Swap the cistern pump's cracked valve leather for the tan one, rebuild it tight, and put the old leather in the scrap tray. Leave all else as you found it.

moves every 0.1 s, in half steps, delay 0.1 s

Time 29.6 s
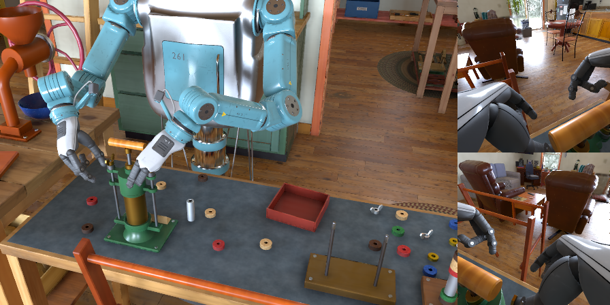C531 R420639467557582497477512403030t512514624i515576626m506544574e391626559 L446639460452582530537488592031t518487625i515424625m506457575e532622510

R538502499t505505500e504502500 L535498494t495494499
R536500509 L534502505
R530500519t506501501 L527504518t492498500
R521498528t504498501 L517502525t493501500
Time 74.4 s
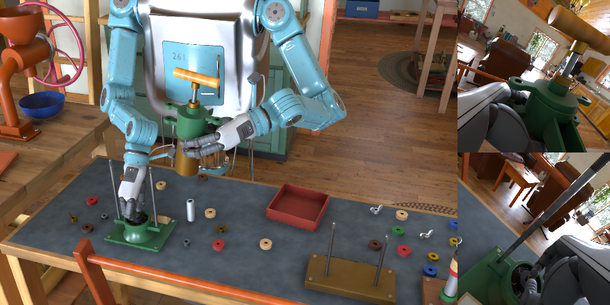C531 R438680474500600500470500405000t517534606i519555608m506543568e412636563 L478613457408530525525496597046t514483624i523423625m505421625e565627524

R502464513
R507468528t500507497i501494497m500500497
R515474553
R520482575i501493496m500500497e488524542
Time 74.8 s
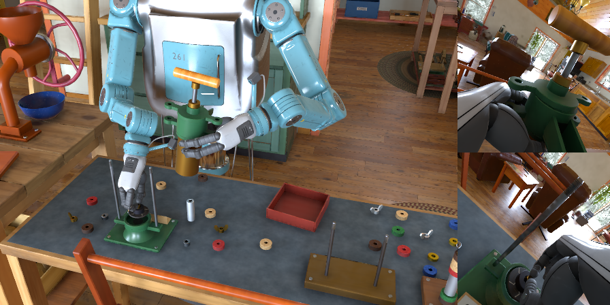C531 R438673476500600499470500405000t518535607i519555609m506544567e411637564 L478613457408530525525496597046t514483624i523423625m505421625e565627524

R518490589501502502500e486528552
R515500596503504501500e488528560
R496514594502510499500
R477526588500516500500
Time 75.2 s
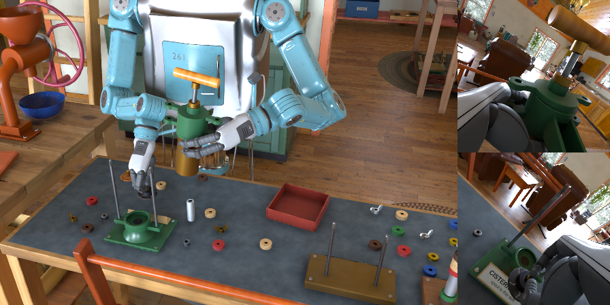C531 R442671493500600500469500405000t517535607i519555609m506544564e409642575 L478613457408530525525496597046t514483624i523423625m505421625e565627524

R458536582500520500500
R449542577500522500500
R449546568501522502500
R456544556501518502500
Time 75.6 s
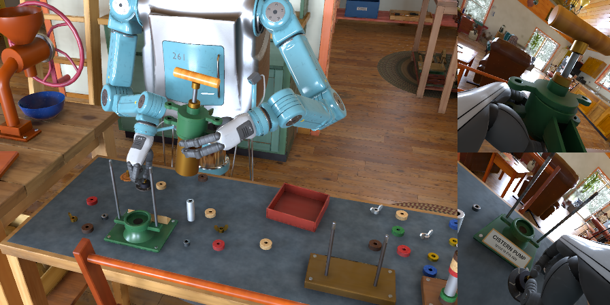C531 R435678511500600499456500410000t517535607i519555609m506544564e405647592 L478613457408530525525496597046t514483624i523423625m505421625e565627524

R472540537500512500500
R484538522502508499500e488500524
R494534510
R497530504
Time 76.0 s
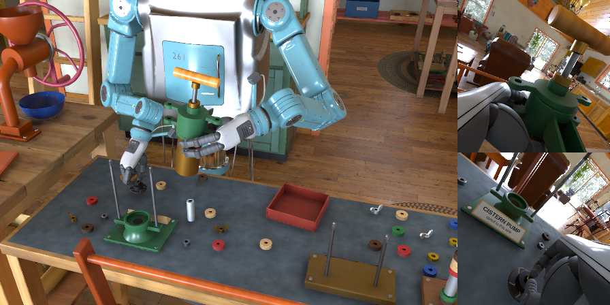C531 R429688520500600500447500415000t517535607i519555609m506544564e401648602 L478613457408530525525496597046t514483624i523423625m505421625e565627524

R501522502
R501514502
hold
hold
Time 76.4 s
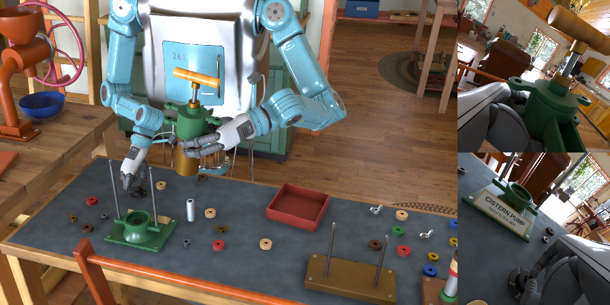C531 R429692520500600500447500415000t517535607i519555609m506544564e402648603 L478613457408530525525496597046t514483624i523423625m505421625e565627524

Rt501505498i501495497m500501499
Rt500502499i500498499m500500499
Rt500499500i500501500m500499500
Rt500498500m500499501
Rt500497500i500502500m500500501
R500502500t500497500i500503500
Rt500494501i499508500m500500502
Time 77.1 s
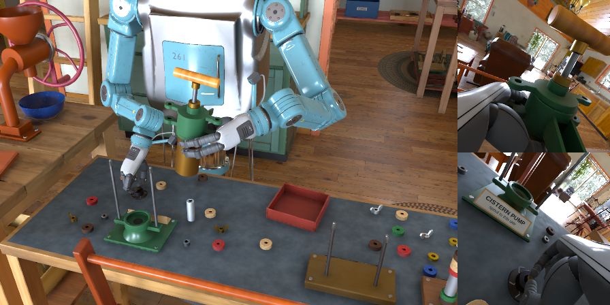C531 R429692520500600500447500415002t517533606i519556609m506544564e402648603 L478613457408530525525496597046t514483624i523423625m505421625e565627524

Rt499490500i498513499m500499505
Rt499488501i498516499m500499507
Rt499490501m500500506
Rt500496500m500500505
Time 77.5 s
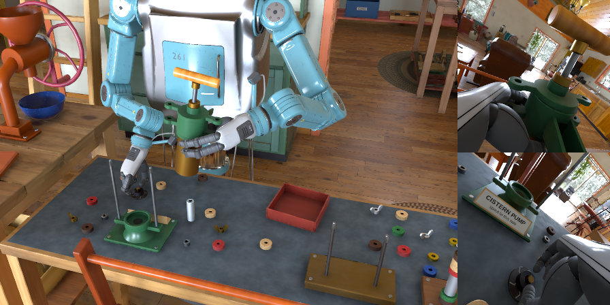C531 R429692520500600500447500415020t516522607i517570608m506543569e402648602 L478613457408530525525496597046t514483624i523423625m505421625e565627524

Rm500500504
Rt500501499
R499504503
R499510503
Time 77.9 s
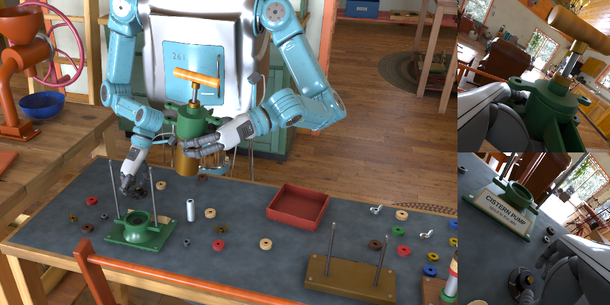C531 R429692519500600500447500415024t517520607i516574608m506543574e402648602 L478613457408530525525496597046t514483624i523423625m505421625e565627524

R501514502
R501514502
R501510502
Lt510459486m500521493
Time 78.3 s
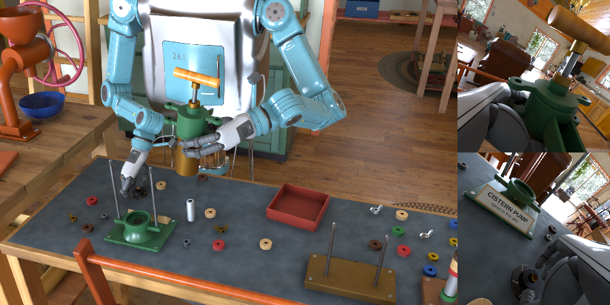C531 R429695520500600500447500415024t516520607i516574608m506543574e402648603 L478613457408530525525496597046t514483624i523423625m505421625e565627524

hold
hold
Rt501504500i501495500
hold
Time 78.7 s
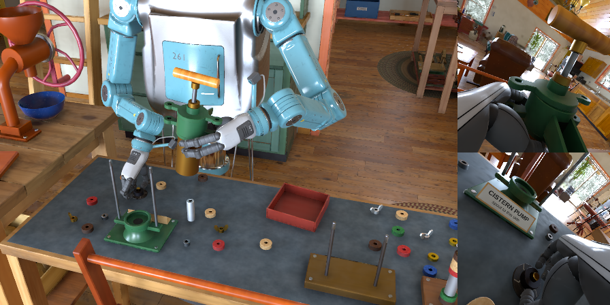C531 R429695520500600500447500415024t516520607i516574608m506543574e402648603 L478613457408530525525496597046t515483624i523423625m505421625e565627524

Ri500495500
Rt500503500i500495500
Ri500495500
Rt500502500i501495500
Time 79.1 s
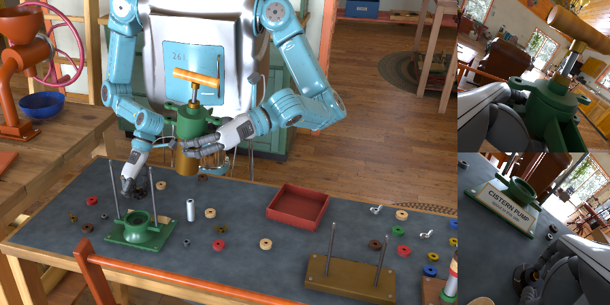C531 R429695520500600500447500415017t517524607i517569608m506543574e402648603 L478613457408530525525496597046t515483624i523423625m505421625e565627524

Ri500499500
Rt500500499i500499499
Rt500503498i500497498m500500497
Rt500504498i501495498
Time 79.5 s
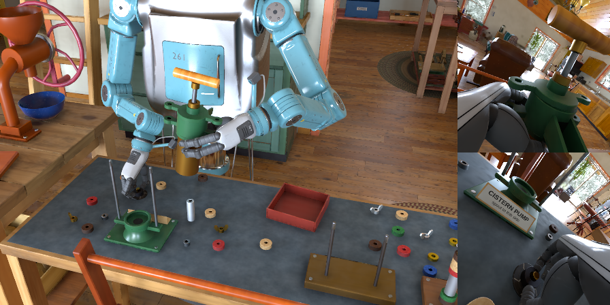C531 R429695520500600500447500415015t517525607i517566608m506543574e402648603 L478613457408530525525496597046t515483624i523423625m505421625e565627524

Rm500500497
Rt500505499i501494498m500500497
Ri501493498m500500497 Lt508459486
Rm500500497
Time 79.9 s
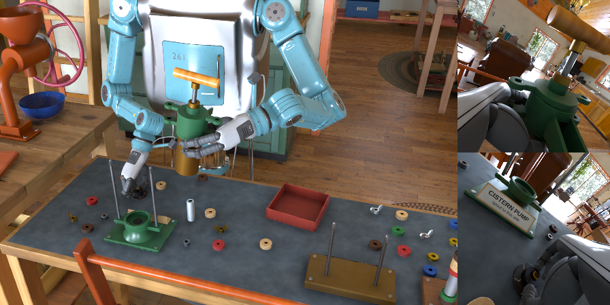C531 R429695520500600500447500415013t517526606i518566607m506543570e402648603 L478613457408530525525496597046t515483624i523423625m505421625e565627524

Rm500500497
hold
R498494501t501505498m500500497
R498490501
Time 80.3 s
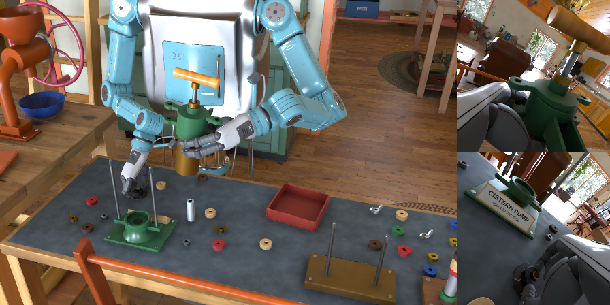C531 R429695520500600500447500415013t517527607i517565608m507543567e402648603 L478613457408530525525496597046t515483624i523423625m505421625e565627524

R500482500
R501474502m500501498
R499464503
R498458505498502501500
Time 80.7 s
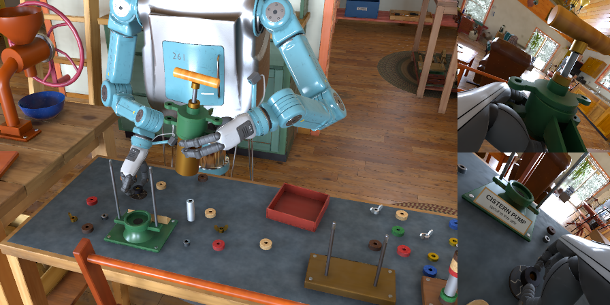C531 R429692520500600500447500415013t518527607i517565608m507543565e402648603 L478613457408530525525496597046t515483624i523423625m505421625e565627524

R491460518498508501500
R485464532500514500500e492498515
R475476548500522500500
R468488561500528500500
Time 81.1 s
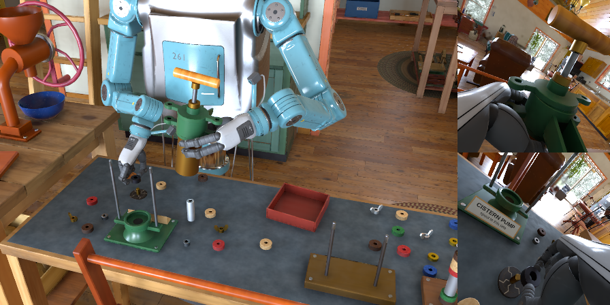C531 R427684523500600500443500418013t518527607i517565608m507544563e401648604 L478613457408530525525496597046t515483624i523423625m505421625e565627524

R462496571500532500500
R463498573500534500500
R465500569500532500500
R469500563501530502500
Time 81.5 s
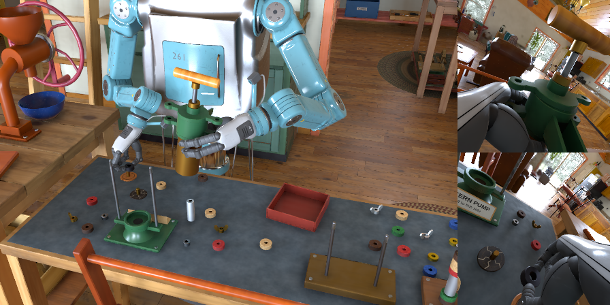C531 R420682537501600499426500432013t518527607i517565608m507544563e400647616 L478613457408530525525496597046t515483624i523423625m505421625e565627524

R474500547501522502500
R484500530501514502500
R492500515e493496508
R498500505500502500500
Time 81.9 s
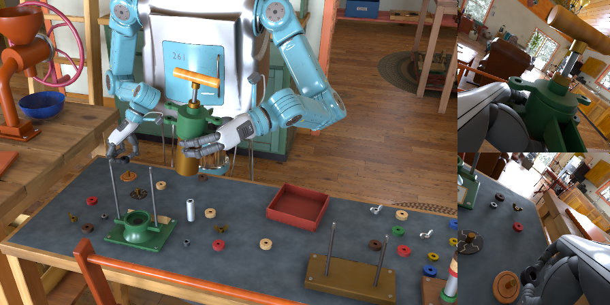C531 R415682547500600500416500445013t518527607i517565608m507544563e401645625 L478613457408530525525496597046t515483624i523423625m505421625e565627524

hold
hold
hold
R502506499
R504512496
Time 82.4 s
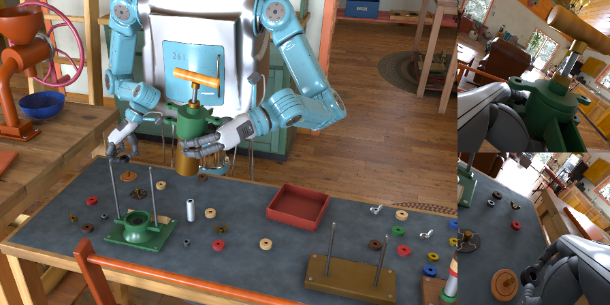C531 R415682547500600500416500446013t518527607i517565608m507544563e400645625 L478613457408530525525496597046t515483624i523423625m505421625e565627524

R507518492
R509522491
R509524491
R507522492
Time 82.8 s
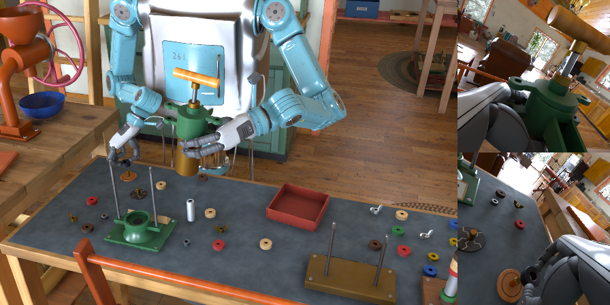C531 R416686546500600500416500446013t518527607i517565608m507544563e401646623 L478613457408530525525496597046t515483624i523423625m505421625e565627524

R504518496
R502514499 Lt507460486
R501510502
R501506502
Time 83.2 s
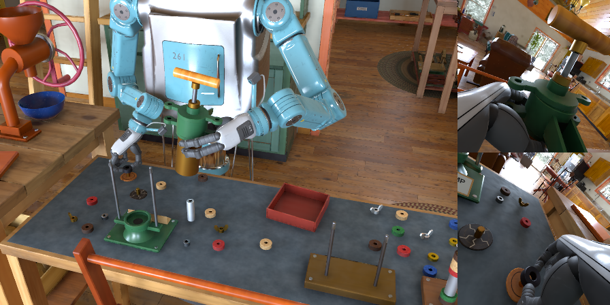C531 R417690544500600500416500446013t518527607i517565608m507544563e403646623 L478613457408530525525496597046t514483624i523423625m505421625e565627524

hold
hold
Rt499504498m500501499
R498500501
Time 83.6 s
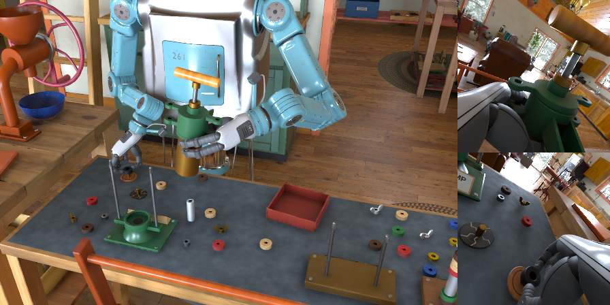C531 R417691544500600500416500446013t518527607i517565608m507544563e403646623 L478613457408530525525496597046t513483624i523423625m505421625e565627524

hold
R499504503 Lt510460486
R501510502
R501516502
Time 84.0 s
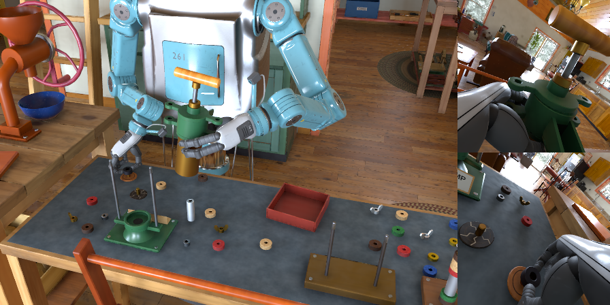C531 R417692544500600500416500446014t517527607i517565608m506545563e403646623 L478613457408530525525496597046t513483624i523423625m505421625e565627524

R500518500
R500514500
hold
hold
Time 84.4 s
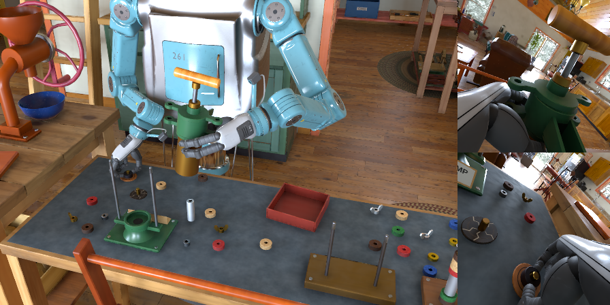C531 R417695544500600500416500446014t517527607i517565608m506545563e403646623 L478613457408530525525496597046t514483624i523423625m505421625e565627524

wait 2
Rt500502499i501497499
Rt500499500i500500501
Ri500501500
Rt500498500i500502500
Rt500497500i500502499
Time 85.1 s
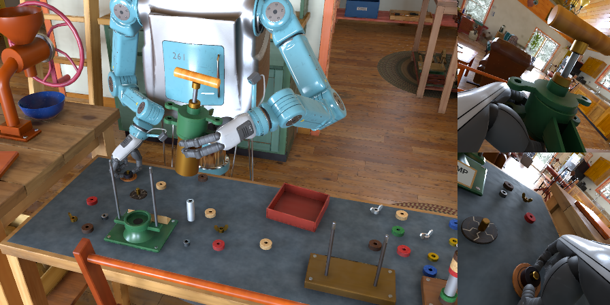C531 R417695544500600500416500446015t517526607i517567609m506545563e403646623 L478613457408530525525496597046t514483624i523423625m505421625e565627524

Rt499496500i499503500
Rt499494500i499507499m500499505
Rt499496499i499506499m500499506
Rm500500506
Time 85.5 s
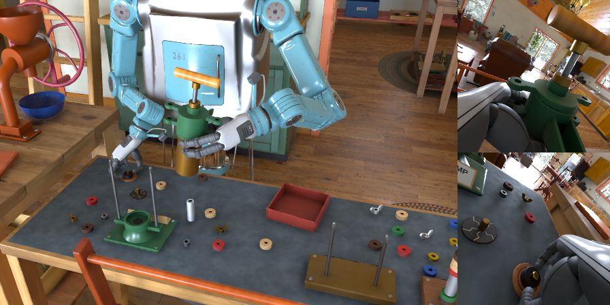C531 R417695544500600500416500446021t516522607i517570608m507545563e403646623 L478613457408530525525496597046t514483624i523423625m505421625e565627524

Ri500501500m500500506
R501496502m500500505
R500492500m500499505
R500488500
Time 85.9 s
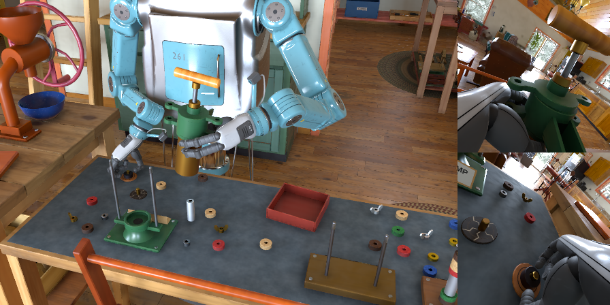C531 R417695544500600500416500446025t516519606i516574608m506544571e403646623 L478613457408530525525496597046t514483624i523423625m505421625e565627524

R500484500
R500488500
hold
hold
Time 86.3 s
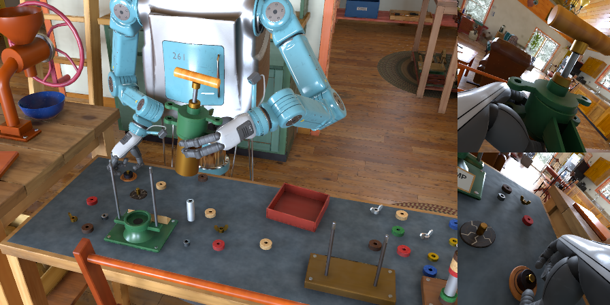C531 R417692544500600500416500446025t516519606i516574608m506543574e403646623 L478613457408530525525496597046t514483624i523423625m505421625e565627524

Ri500499500
Rt501504500i501495500
hold
Ri501495500
Ri500495500
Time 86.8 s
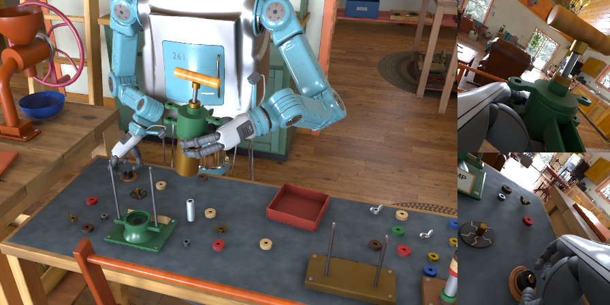C531 R417692544500600500416500446019t517522606i517570608m506543574e403646623 L478613457408530525525496597046t514483624i523423625m505421625e565627524

Rt500502500i500495500 Lt510459486
Rt500503500i500495500
Rt501504500i501495500
Rt501504500i501495500
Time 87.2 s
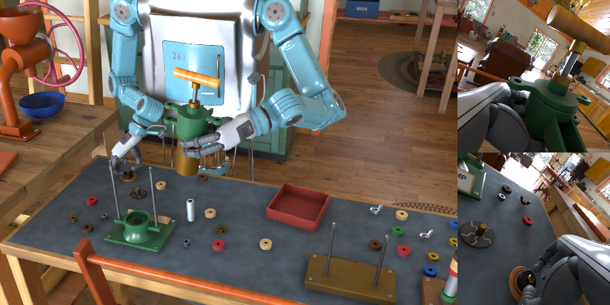C531 R417692544500600500416500446014t517525606i518564608m507543574e403646623 L478613457408530525525496597046t515483624i523423625m505421625e565627524

Rt501504500i501495500
Rt500504500i500495500
Rt500504500i500495500
Rt500504500i500495500
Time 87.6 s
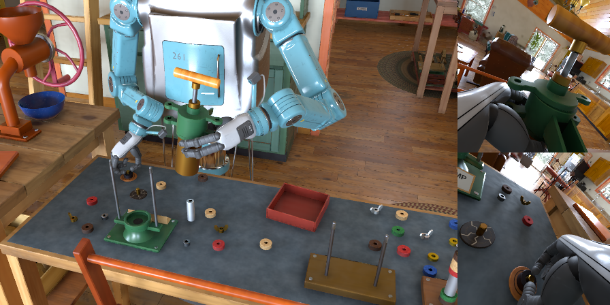C531 R417692544500600500416500446005t518530606i518558608m507543574e403646623 L478613457408530525525496597046t515483624i523423625m505421625e565627524

Rt500504500i501495500
Rt500504500i501495500
Rt500499500i500499500
Rt500501499i500498498m500500499
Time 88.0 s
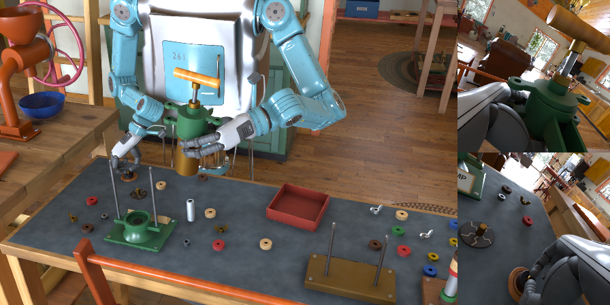C531 R417692544500600500416500446001t517533607i519554609m507543574e403646623 L478613457408530525525496597046t515483624i523423625m505421625e565627524

Rt500503498i500497497m500500497
hold
Rt501504498i501496498m500500497
Ri501495498m500500497
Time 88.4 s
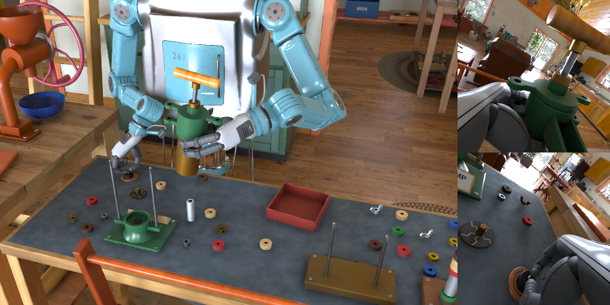C531 R417692544500600500416500446000t518534606i519555608m507544572e403646623 L478613457408530525525496597046t515483624i523423625m505421625e565627524

Rt501504498m500500497
Rt500505497i501494497m500500497
hold
R498498501m500500497
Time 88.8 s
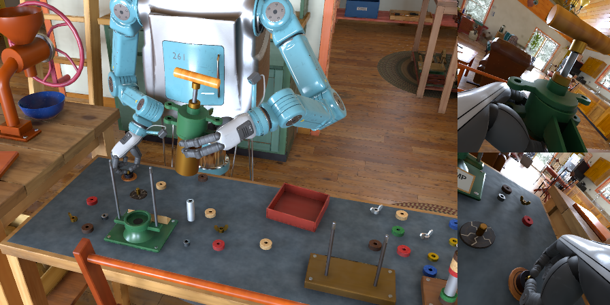C531 R417692544500600500416500446000t518534606i519554608m507544568e403646623 L478613457408530525525496597046t515483624i523423625m505421625e565627524

R498490501e493500495
R501478502
R501462502m500500497
R503450496
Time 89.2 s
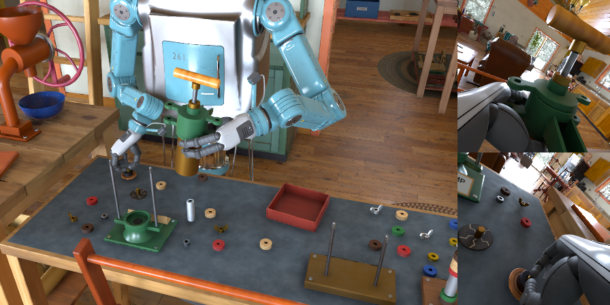C531 R417689544500600500416500446000t518534606i519554608m507544566e402646622 L478613457408530525525496597046t515483624i523423625m505421625e565627524

R509448487500494500500
R520452472500488500500m500501499
R533464450500478500500
R543472434500470500500e509508428
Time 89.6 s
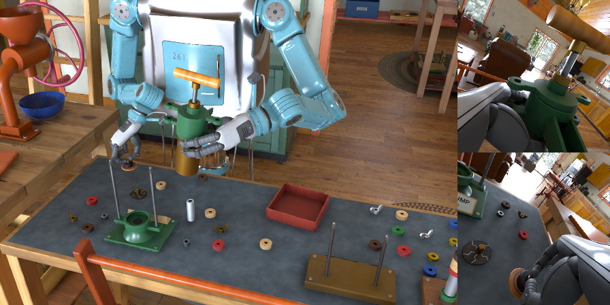C531 R420679540500600500419500441000t518534606i519554608m507544563e404647618 L478613457408530525525496597046t515483624i523423625m505421625e565627524

R549478424500466500500e507506420
R551482418500464500500
R554482417500462500500
R553482419499462498500
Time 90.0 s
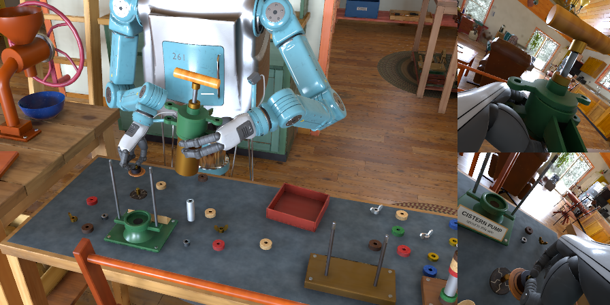C531 R429675523499600500436500423000t518534606i519554608m507545563e405649602 L478613457408530525525496597046t515483624i523423625m505421625e565627524

R553482419499464498500
R551482418499464498500
R544484419499468498500 Lt508460486m500522492
R535488422499472498500
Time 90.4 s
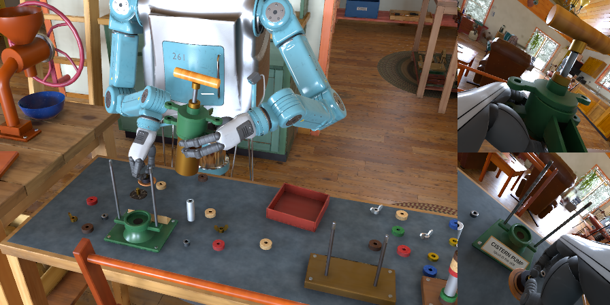C531 R440671505500600500459500409000t518534606i519554608m507545563e409647586 L478613457408530525525496597046t515483624i523423625m505421625e565627524

R516494425500482500500e503476440
R500500428498490501500
R485506431497496499500
R479508432
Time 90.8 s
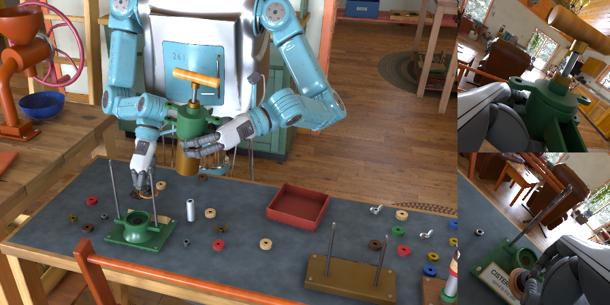C531 R442671489499600500470500405000t518534606i519554608m507545563e411642573 L478613457408530525525496597046t515483624i523423625m505421625e565627524

R478508435
R482506442
R487504457
R491502473
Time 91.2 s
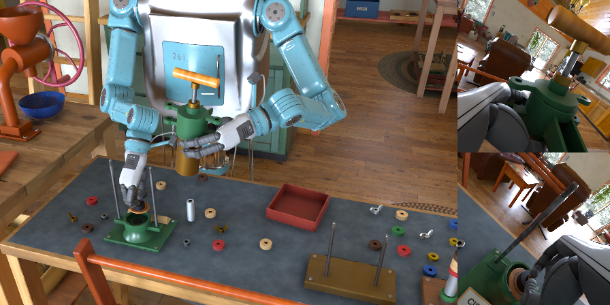C531 R438673476500600500470500405000t518534606i519554608m507545563e412637565 L478613457408530525525496597046t515483624i523423625m505421625e565627524

hold
hold
hold
hold
R498506501
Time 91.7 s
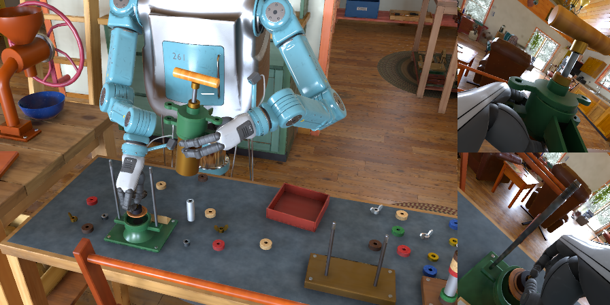C531 R437673474500600500470500405000t518534606i519554608m507545563e412636563 L478613457408530525525496597046t515483624i523423625m505421625e565627524

R498514501
R498518501
R498520501
R499518503
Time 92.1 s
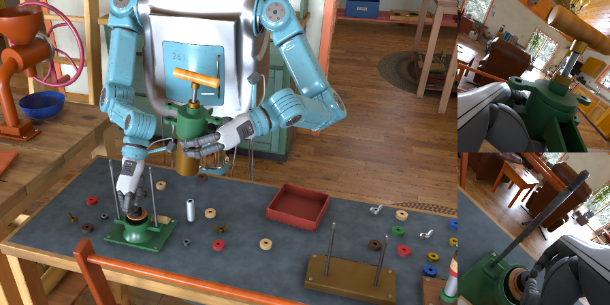C531 R437676474500600500470500405000t518534606i519554608m507545563e412636563 L478613457408530525525496597046t515483624i523423625m505421625e565627524

R501516502
R501514502
R499512503
R497508504
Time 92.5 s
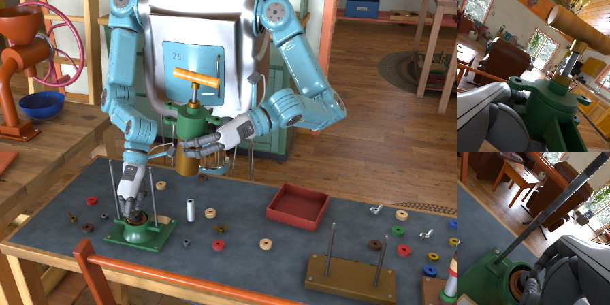C531 R437679474500600499470499405000t518535606i519554608m507545563e413637564 L478613457408530525525496597046t515483624i523423625m505421625e565627524

hold
hold
R500498500500500500500
hold
hold
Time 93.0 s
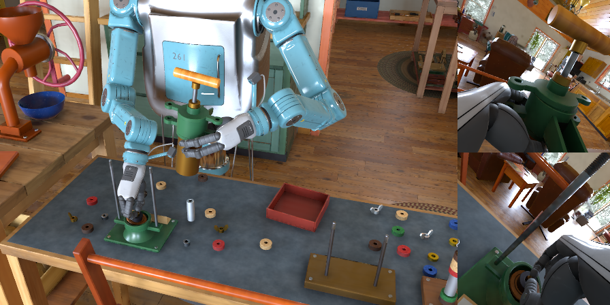C531 R437679473500600499470499405000t518535606i519554608m507545563e413637564 L478613457408530525525496597046t515483624i523423625m505421625e565627524

R499500503
hold
Rt501503499i501496498
Rt500501500i500499500
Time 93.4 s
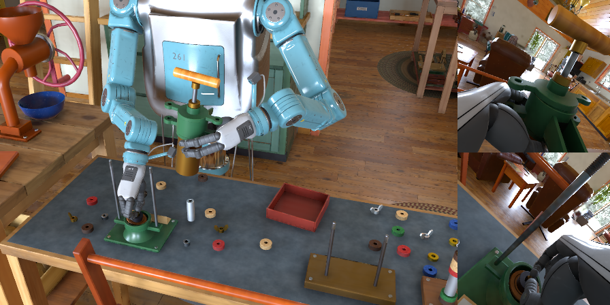C531 R437679473500600499470499405000t518535606i519554608m507545563e413637564 L478613457408530525525496597046t515483624i523423625m505421625e565627524

Rt500499500i500501500
Rt500498500i500502500
Rt500497500i500503500 L501494502499500498500
Rt500496501i499507500m500499502
